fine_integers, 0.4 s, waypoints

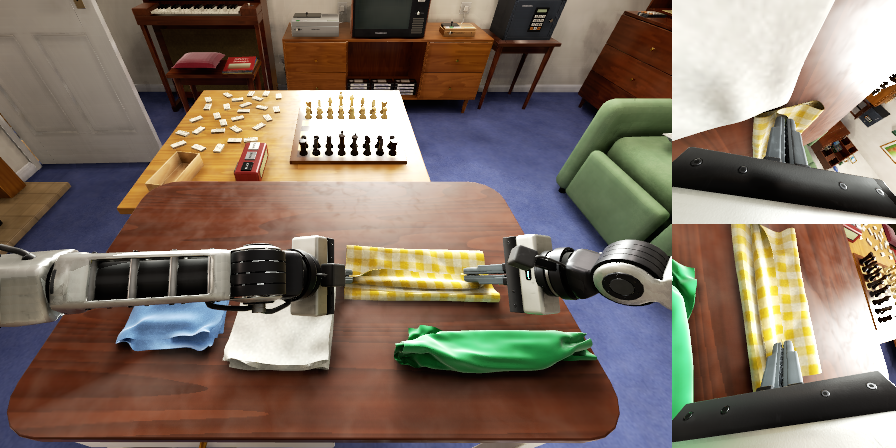R 432 -240 830, 48 50 -72, 83 0 56, 2. L 428 -15 831, 48 -51 -72, 83 0 55, 2. Base. Head 0 46. Camera 121 0 1276, 70 0 -72, 0 -100 0
43170,-23970,83045,18548,21880,11584,179,42828,-1484,83057,18062,15358,513,177,0,0,0,3,7968

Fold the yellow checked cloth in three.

43156,-24070,83036,18550,21890,11554,1479,42785,-1471,83096,18000,15387,562,1477,-9,-1,1,2,7963
